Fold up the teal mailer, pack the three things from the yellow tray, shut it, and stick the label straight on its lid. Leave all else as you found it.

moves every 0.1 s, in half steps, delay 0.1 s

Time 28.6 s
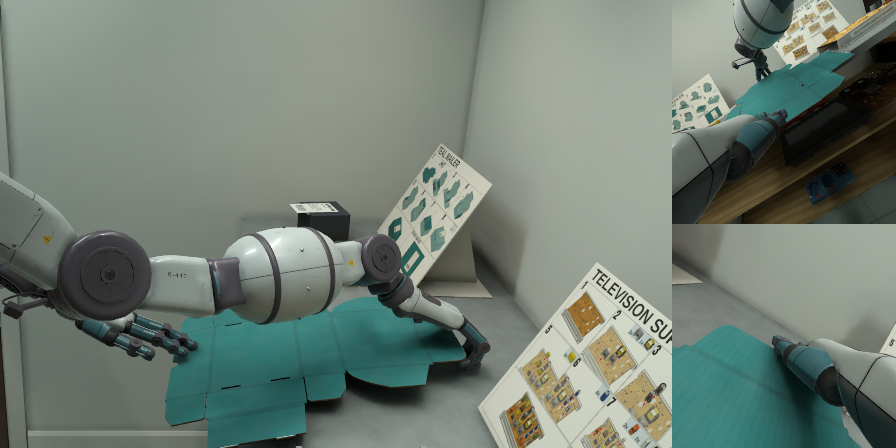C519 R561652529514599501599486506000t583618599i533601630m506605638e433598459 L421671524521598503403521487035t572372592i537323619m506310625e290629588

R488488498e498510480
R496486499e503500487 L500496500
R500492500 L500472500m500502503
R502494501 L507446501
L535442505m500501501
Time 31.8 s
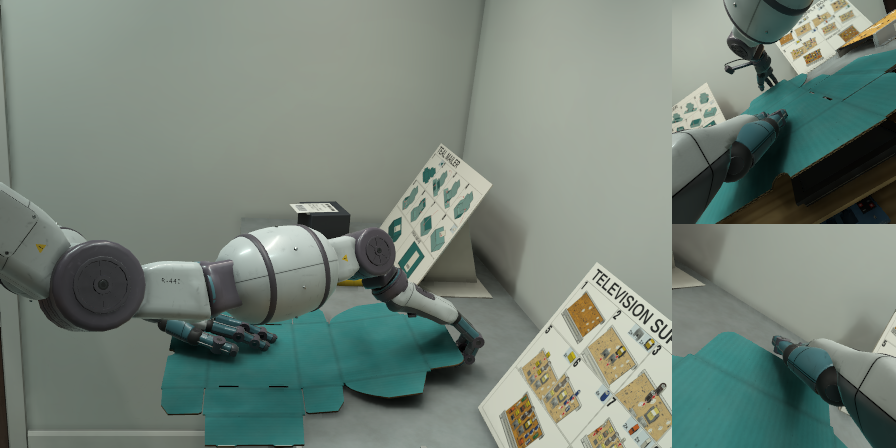C519 R560650529514599501599486506000t583618599i533601630m506605638e433599456 L457669529529596504405529487036t572372592i537322619m506309624e317633583

R490436487501490506500 L500510500
R482402481501488508500 L500512500
R474396479500490510500 L500512500m501506507
R465398482500492510500i501500500 L500512500i500502502
R457400483498492509500 L499514502i501502502
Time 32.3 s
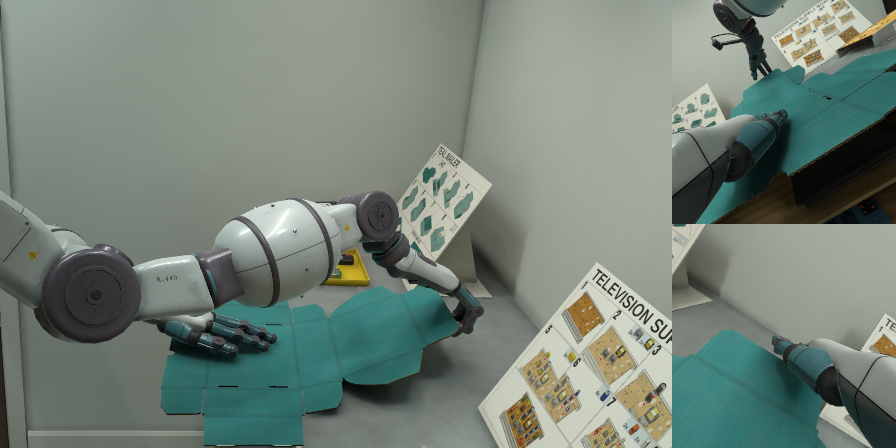C519 R553629524508600501599492514000t583618599i533601630m506605638e434599448 L457670529530595504406530487037t572372592i537322619m506308623e316634583

R451402484499492507500e515488450 L499514502
R445406482498492509500e522480438 L499514502i501501501m500507508
R440410479498492509500e517484447 Li500502502
R430420479500492510500e504498460 L500514500m499508509
R421426480499494507500i499499499e496506463 L500514500i500503504
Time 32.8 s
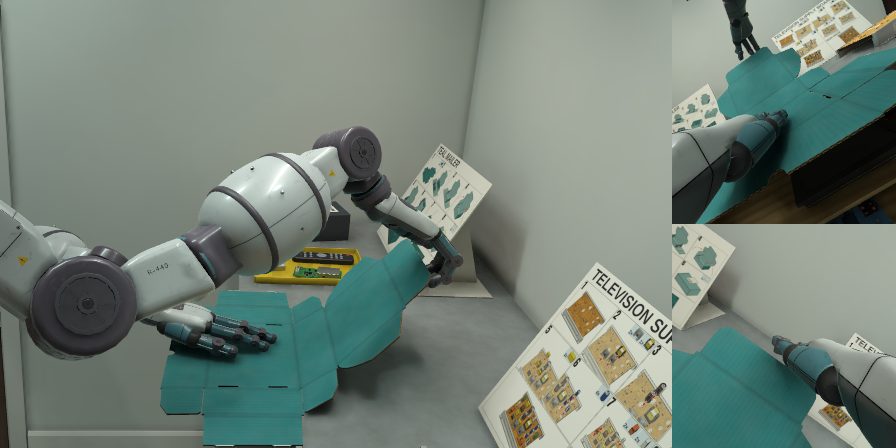C519 R538606519503600501598497521000t583618599i534601630m506605638e436598435 L457670529531595504406531487037t572372592i538321617m507308622e316634582

R415432478499494507500 Li500504504m500509510
R410442478499492504500 L499514502m500510511
R409446475499492504500 Li500504504
R404456476499492504500i500498500 L499516502i500504505m500511512
R401464476499494504500 Lm499512512
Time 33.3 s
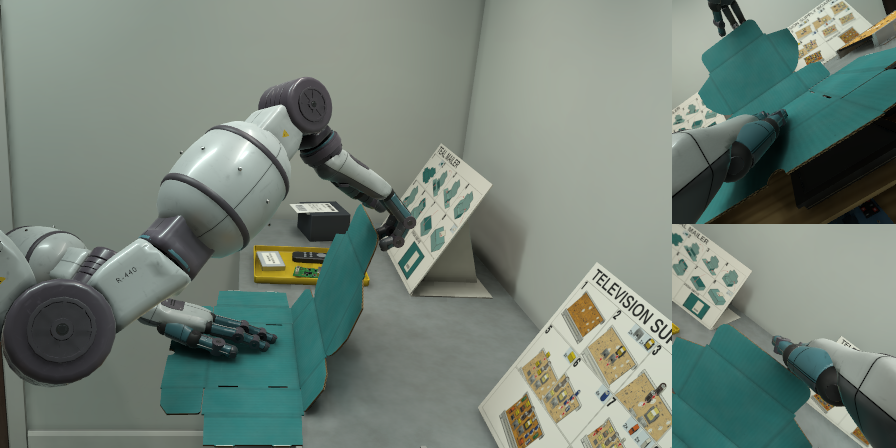C519 R514592513502600501596498528000t583618599i533601629m506605638e432602426 L458670529532595504406532488037t572372592i538322618m507308623e316634582

R395478477499496502500 Li499505505m499512513
R392492477500496497500 Li499505505m499512513
R392508477502498494500e452538451 Li499505505m499513513
R394522478503498490500 L497516500i499505506m499513514
R399538482502500491500
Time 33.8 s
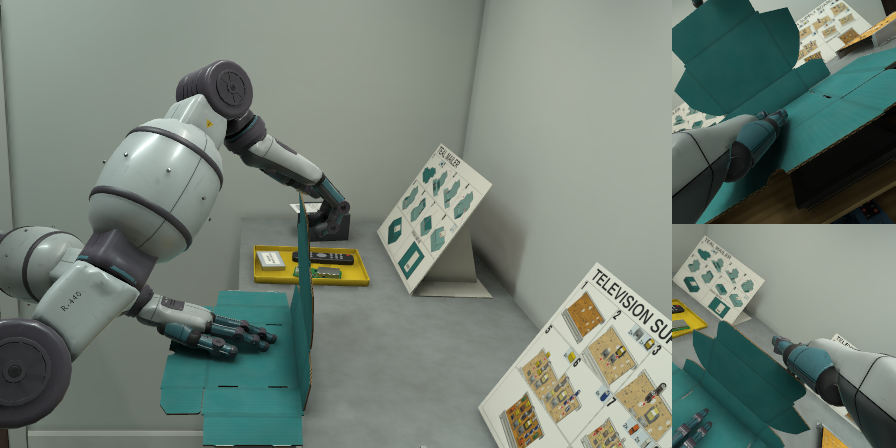C519 R487591507508600503595492530000t583618599i533600629m506605638e421611414 L458670529532595504406532488036t572372592i537323619m506309624e316634582

R403554486501500496500i501500500 Li500506507m500513514
R416570489499500502500 Li500505506m500514514
R432584491497500507500
R453594495496500515500
R472602500494500521500e462522487 Lm500514514
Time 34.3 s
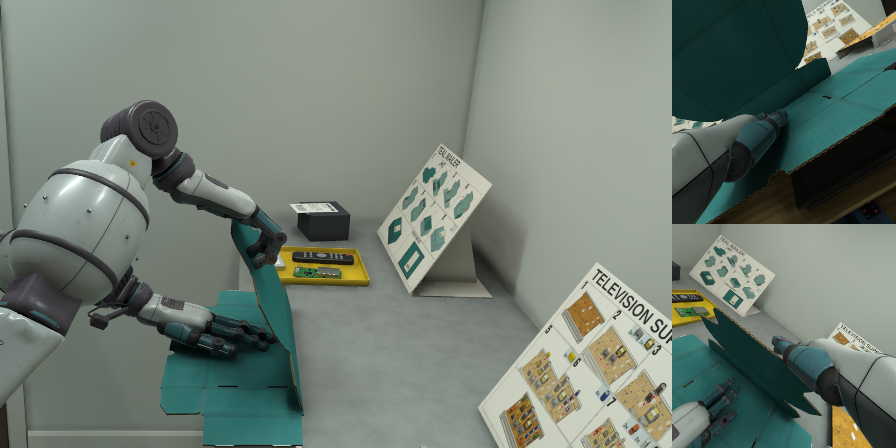C519 R467609505507600503595493530000t583618599i534598628m506605638e404622405 L458670529532595504406532488035t572372592i537323620m506310625e316634582

R495604506491500524500i499503502 L497518500
R518598512491500526500 Lm500514514
R531580515494500523500i499501501 Lm500515514
R537568515494500521500 Lm500515514
R530548511497500513500 Lm500515514
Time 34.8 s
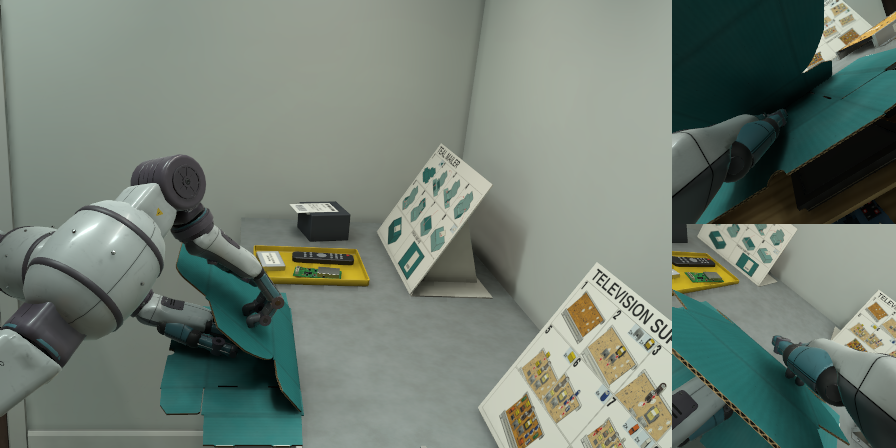C519 R470632507486599496594515530000t583618599i533601630m506605638e402624409 L458670529532595504406533488035t572372592i537323620m506310625e315634582

R516522505498500506500 L497516500
R504508501 Li500504504m500515515
hold
Ri501500500
Li501503504
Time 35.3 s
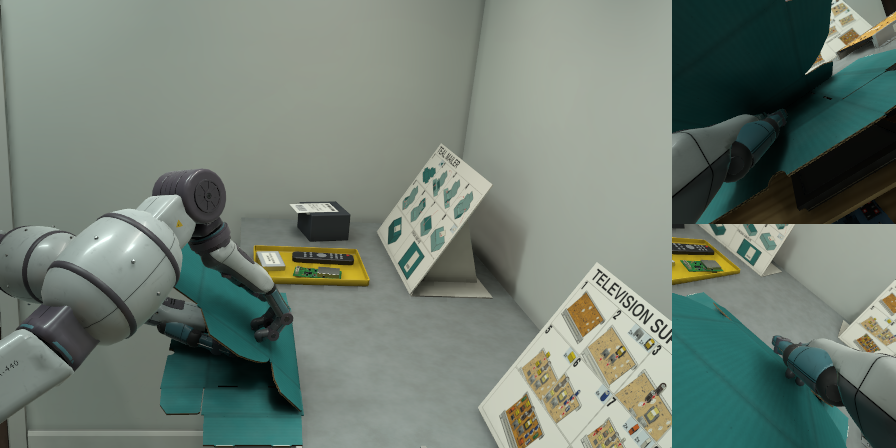C519 R472634508484599495594517530000t583618599i533601630m506605638e403624410 L458670529532595504406532488035t572372592i537324620m506310625e316634582

R500502500
R500504500m501500500 Li501503503
Li500502502
R500504500
R499504502
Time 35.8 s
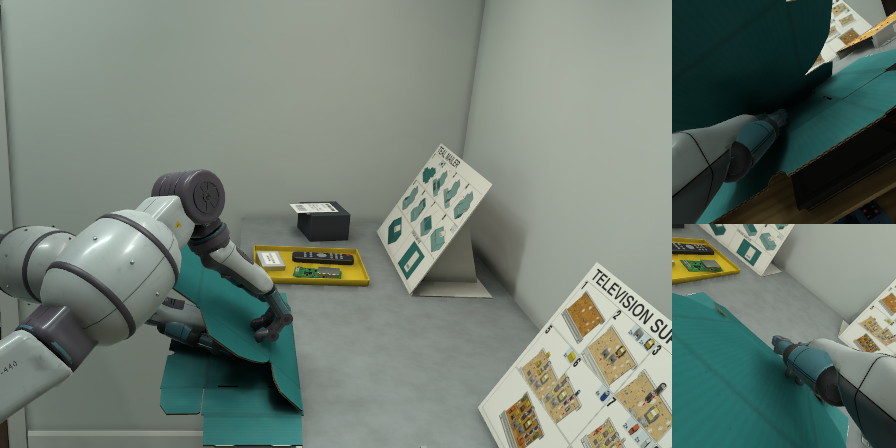C519 R472635507484599495594517530000t583618599i534601630m507605637e402624410 L458670529532595504406532488035t572372592i538323620m506310625e316634582

Lm501515515
R499504502i499499500
L497518500
hold
hold
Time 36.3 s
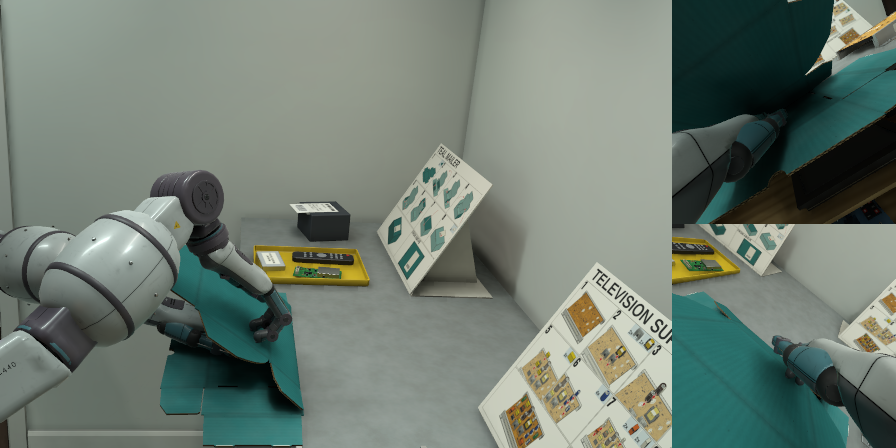C519 R471635507484599495594517530000t583618599i533600630m507605637e402624410 L458670529532595505406533488035t572372592i538323620m506310625e316634582

R499460492505500491500 Lm500515515
R500418484508498481500
R507392485509498476500
R518396494506500479500i501500500 Li500502502
R530400501505500481500
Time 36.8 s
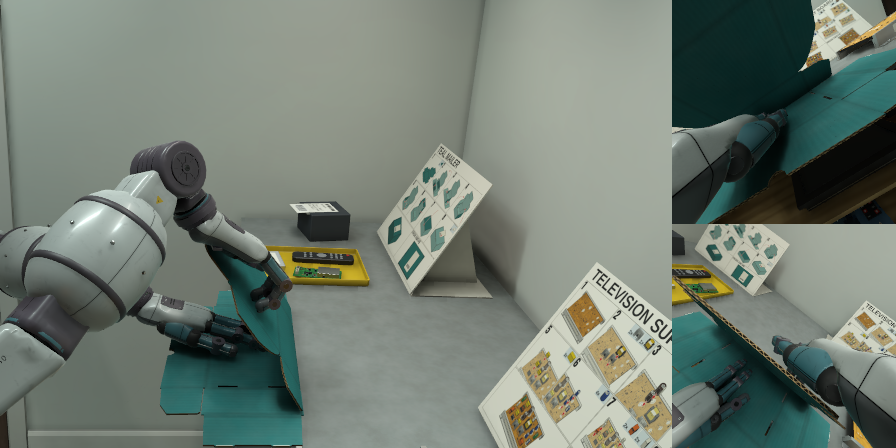C519 R473616505499600500595501531000t583618599i533600630m507605638e405621407 L458670529532595505406532488035t572372592i538323620m506310626e316634582

R539402506504500483500
R551410508504500488500
R562416509502500494500e563458528 Li500502502
R569422507501500496500e565452527 Li500501501
R570420500
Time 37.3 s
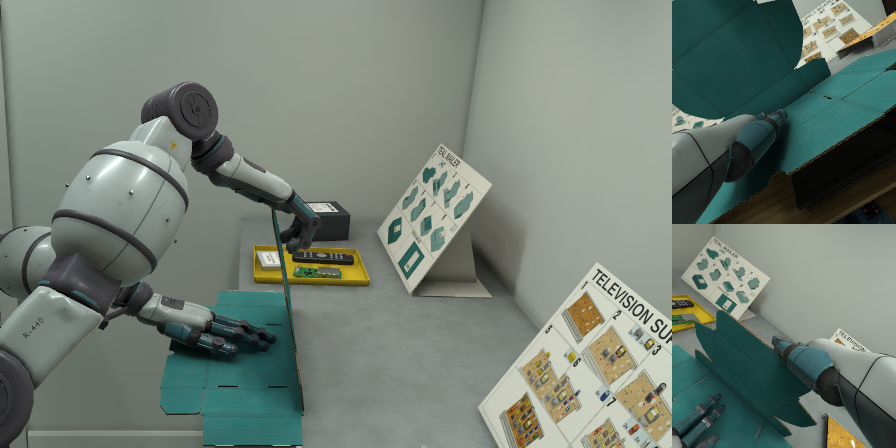C519 R486593507508600503595491531000t583618599i534600630m507605638e419612413 L458670529532595505406533488035t572372592i538323620m506310626e316634582

R557422477 Lm500515514
R545426457501500498500
R526454465
R511484483
hold
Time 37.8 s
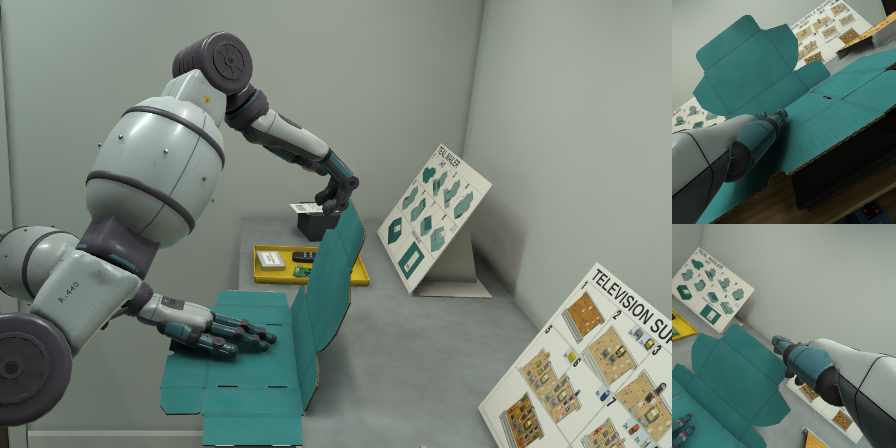C519 R495579500509600504595490531000t583618599i534600630m507605638e427605413 L458670529532595505406532488035t572372592i537323619m506310625e316634582

hold
Lm500516515
Lm500516515
hold
R503504503
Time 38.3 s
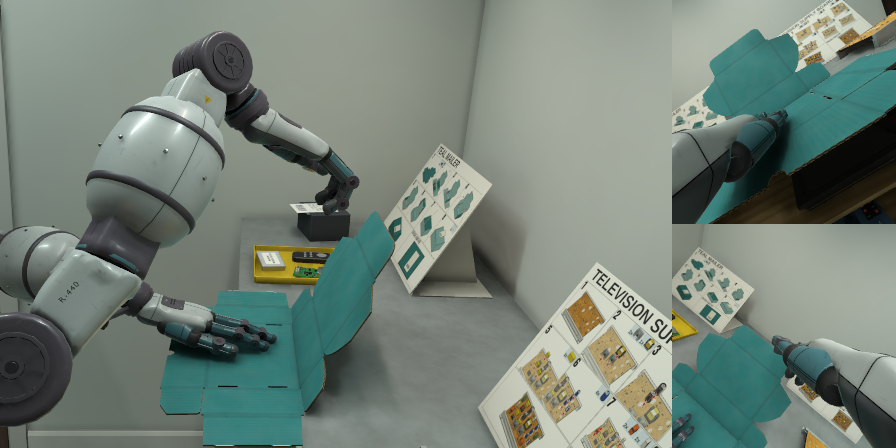C519 R495579500510599504595490531000t583618599i534600630m507605638e427604413 L458670529532595505406532488035t572372592i538323619m506310625e316634582

hold
hold
hold
Rt506491505i497494504m498493504
Rt502493503m497493504
Rt501494502i497494504m498493504
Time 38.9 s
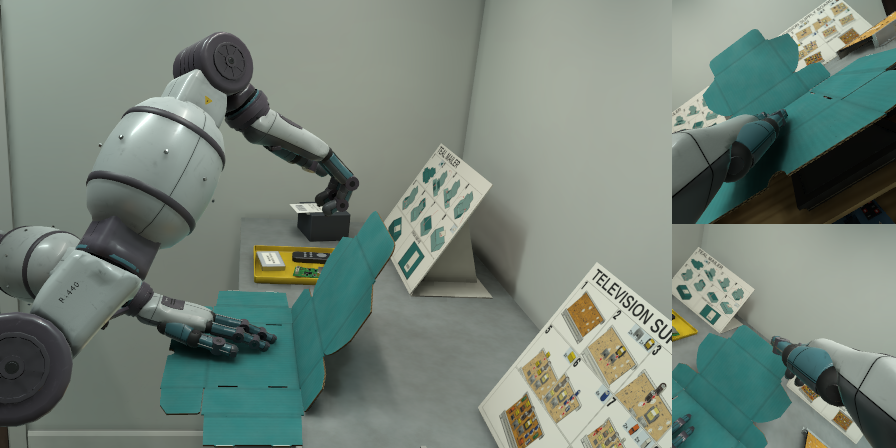C519 R495579501510599504595490531000t586612602i531596633m506600641e427605413 L458670529532595505406532488035t572372592i538323619m506310625e316634582

Rt523476506i500501503m499493504
Rt525476506i501513502m500493503 Li500501501m500516516
Rt524474505i502514502m500492503
Rt518470503i501513502m500492503
Rt515469503i500508502m500492503 Li500501502
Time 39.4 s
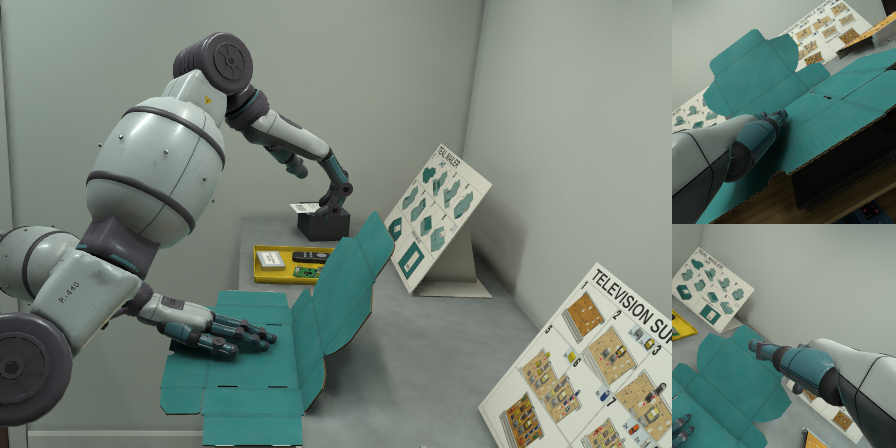C519 R495579501510599503595490531000t614582609i532608637m505589646e427605413 L458670529532595505406532488035t572372592i538323619m506310626e316634582

Rt514468501i500506502m501492502
Rt511467499i500505502m501492502
Rt506466500i500504502m501492502 Li500500501
Rt503465500i500504502m500492501
R502504494502500501500t502465496i500504502m500492501 Li500502502
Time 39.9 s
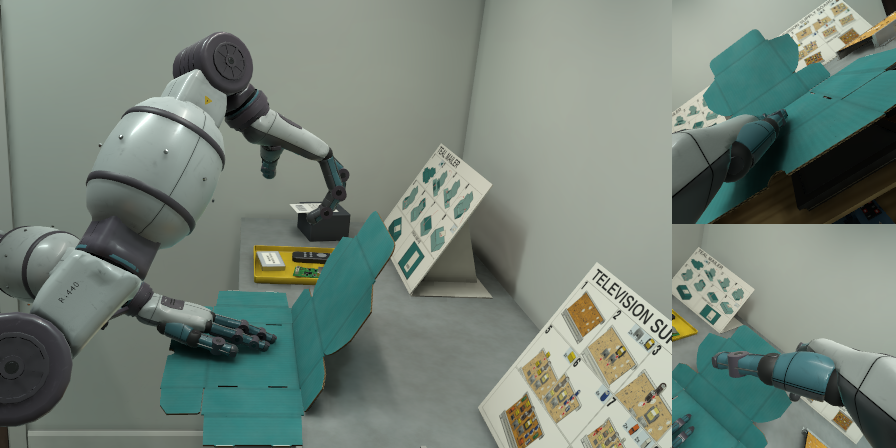C519 R495579501510599504595490531047t629530610i532617640m506577650e427605413 L458670529532595505406533488035t572372592i538322620m506310626e316634582

R500518462513504506500t501466493i500505502m500492501 L497518500i500501501
R501534426527506511500t498466492i500505501m500492501 Li499505505
R500546402536508513500t496468491i500505501m501491500 Li500499498
R501546400537508515500t495477494i500505501
R502552414537508515500t493484498i500505501 Li500498497m501515514
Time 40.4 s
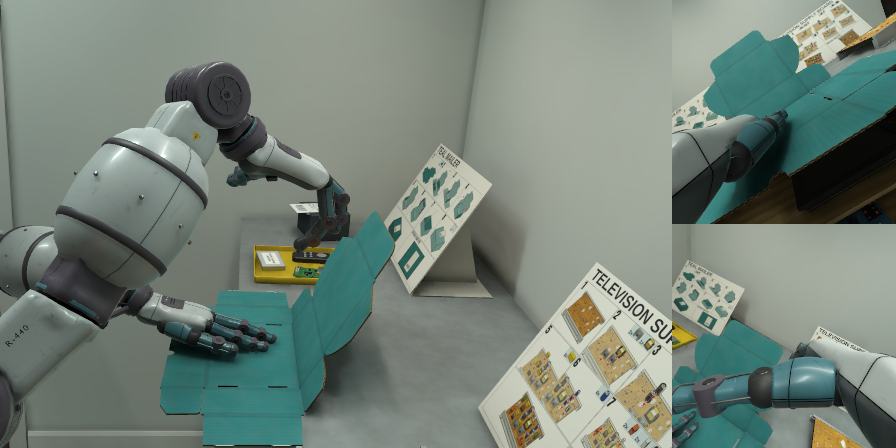C519 R495587484501597525597492524094t627480600i532625643m506564651e412614400 L458670529533594504406533488034t572372592i537324621m506311627e315634582

R506556433536508516500t490490505i500505501 L496518502i501499497m501515514
R511568452535508518500t487492510i501505501 Li501499497m501515513
R515572466533508519500t488495510i501505500 Li500499496
R514578473533508519500i501505500
R514578473535508518500i500505500 Li500503500
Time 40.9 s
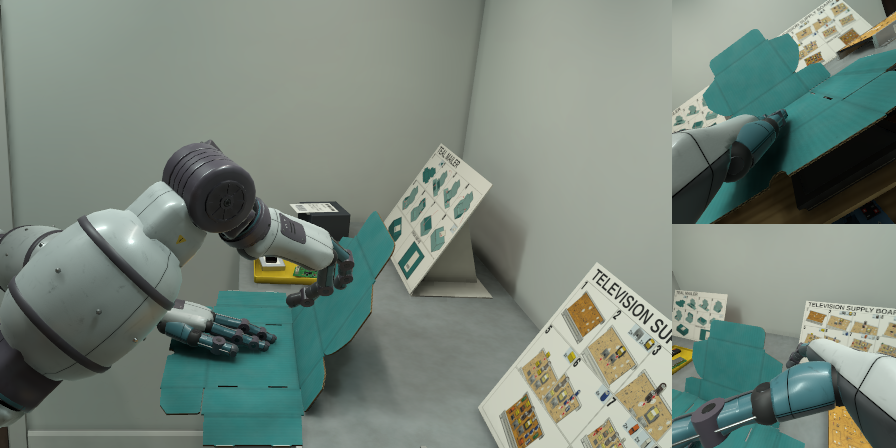C519 R497602473489583554598501518109t611469611i533633644m507563650e392625396 L458670529532595504406532488035t572372592i538323619m507310625e316634583

R514578473535508518500i500504500 Li500499497m500516516
R514578473533508519500i500504500 Li500500501m500517516
R513578474533508519500i500505500
R512574476530508517500i500505500 Li500502504m500516516
R507550485520504511500i500505499 Li500501502m500516516
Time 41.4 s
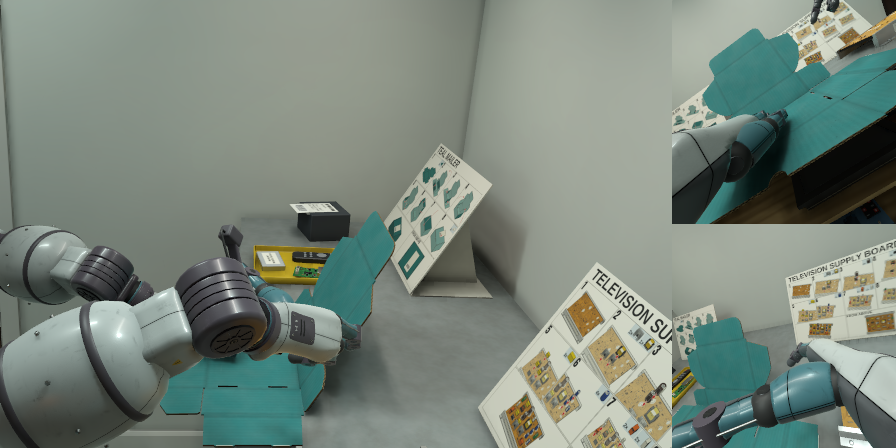C519 R500621468481561577598513514114t610468611i533641644m507563650e380632400 L458670529532595504406532488035t572372592i538323619m506310625e316634583

R505520494507502503500i500505499 Li500499500
Ri500506498
Ri500505499 L497518500i500500501
R501508506i500505498 Li500501501
R499538527508502506500i501505498
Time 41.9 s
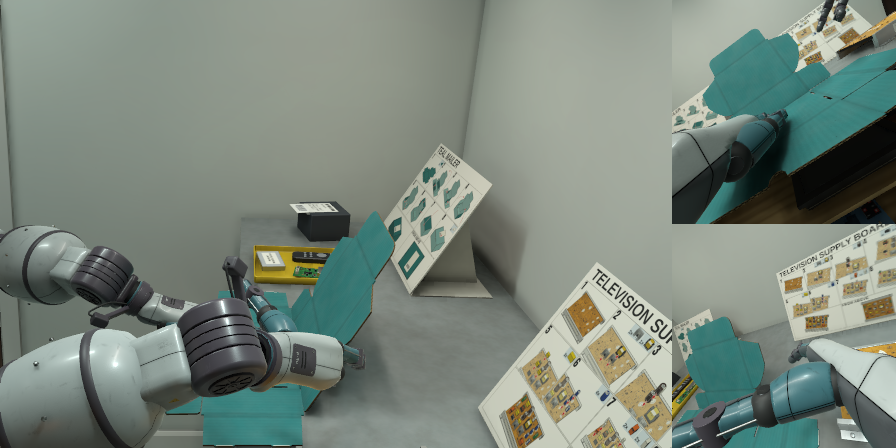C519 R500623467481558579598514514118t610468611i533650642m507563650e379632401 L458670529532595505406532488035t572372592i538322619m506310626e316634582

R495572550513506513500i501505498e474522551 Li500499499
R490580564513506513500i501504498e469526560 Li500501500
R488560565511504506500i500504498 L497518500i500501501
R486540565i500504498
R484530564503500497500e480508515
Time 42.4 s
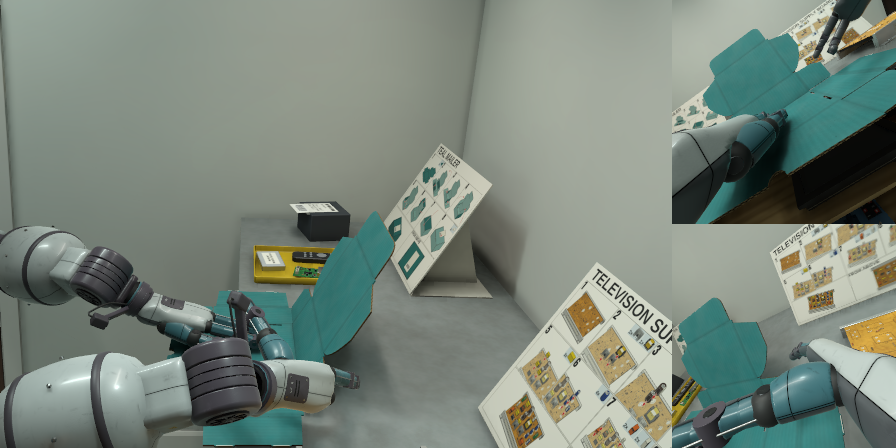C519 R498637482479548585597520513119t610468611i534657638m507563650e373637414 L458670529532595505406532488035t572372592i538322619m506310625e316634582

R485522560499500494500i500503498e484502492
R483520556i500504498e484504497
R485516550500502497500e483506512
R485514547501502496500i500502499e487504503
R488512544501500496500e493498487 Lm500517516
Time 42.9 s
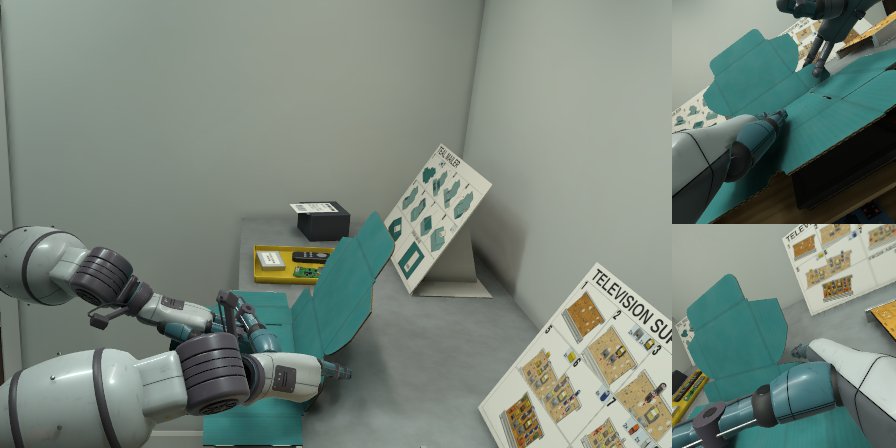C519 R494642496481549585598516512119t610468611i534662635m507563650e369638414 L458670529532595505406532488035t572372592i538322619m506310626e316634582

R484512539501500496500i500501499e489502491
R480506528501500486500
R473506517503500474500i501505496
R472508509502500468500i501506495
R473512504502500468500
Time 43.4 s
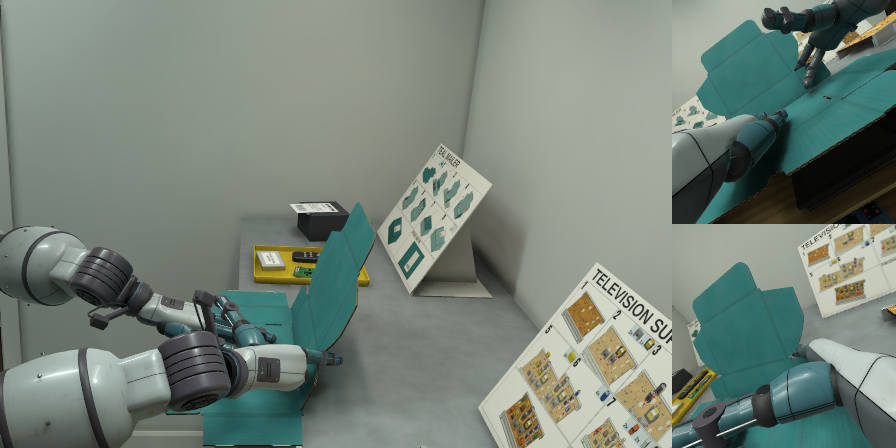C519 R488643502490550586599500512119t610468611i534666632m507563650e361640413 L458670529532595505406533488035t572372592i537323619m506310626e316634582

R485516506500500474500i502505495
R495518506497498482500i503501498
R499512507498498490500i504500500
hold
R500502503i503499501
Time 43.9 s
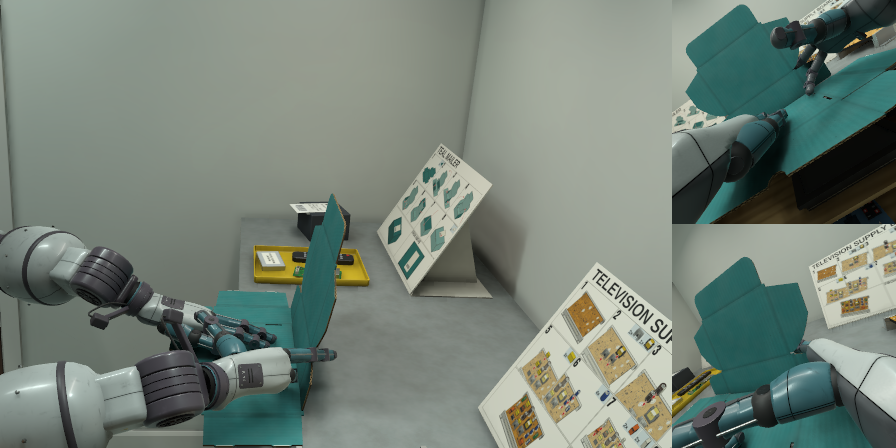C519 R487646503497551586598486512119t610468611i535670628m507563650e356640412 L458670529532595505406533488035t572372592i537323619m506311626e316634582

hold
hold
R500502503
R500506500 Lm501516515
R501512498 Li501501501
R500518500
